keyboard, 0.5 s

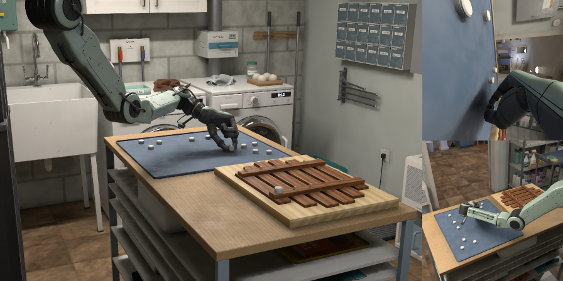R 69 538 1878, 36 65 -67, 90 -5 44, 7, tips 21 37 148, 21 73 150, 8 52 82, -14 49 73. Base. Camera 568, 0 27 96, 100 0 0

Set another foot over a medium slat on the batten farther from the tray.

> f8 s1 x7
